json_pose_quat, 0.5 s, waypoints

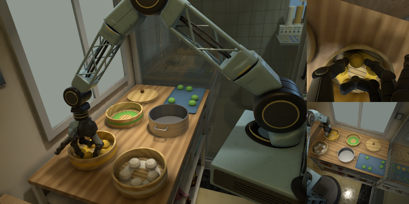R 718 275 54, 0 11 -99, 91 41 4, 42, tips 0 -38 177, 30 126 156, 0 28 179, -30 -25 119. Camera 11 672 654, 55 -70 -45, -81 -58 -8
{"arm": {"position": [0.718, 0.275, 0.054], "rotation": [0.032, -0.541, -0.839, -0.045], "gripper": 0.042, "thumb": [0.000, -0.038, 0.177], "index": [0.030, 0.126, 0.156], "middle": [0.000, 0.028, 0.179], "ring": [-0.030, -0.025, 0.119]}}

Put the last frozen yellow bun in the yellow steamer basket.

{"arm": {"position": [0.717, 0.274, 0.038], "rotation": [0.031, -0.541, -0.839, -0.046], "gripper": 0.027, "thumb": [0.000, -0.030, 0.175], "index": [0.030, 0.125, 0.156], "middle": [0.000, 0.024, 0.178]}}
